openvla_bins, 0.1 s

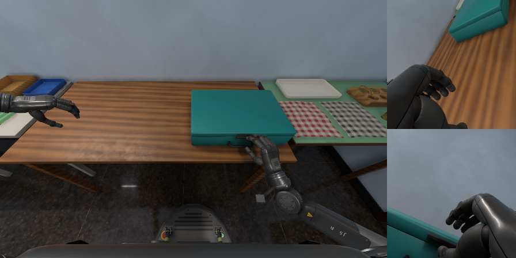R 235 64 544, -35 -41 85, 0 -90 -44, 37, tips 15 21 125, 21 73 126, 4 74 125, -12 73 122, -28 75 110. L -505 -36 517, 17 51 85, -79 58 -19, 54, tips 15 -13 124, 21 -81 125, 4 -82 125, -13 -82 122, -28 -84 110. Base. Head 0 48. Camera 586, 0 -62 -78

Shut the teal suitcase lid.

129 127 124 128 128 128 107 128 131 128 128 125 128 128 126 128 128 125 128 128 125 128 128 128 128 128 128 128 152 128 128 128 128 127 128 128 126 128 128 128 128 128 127 128 128 128 128 128 128
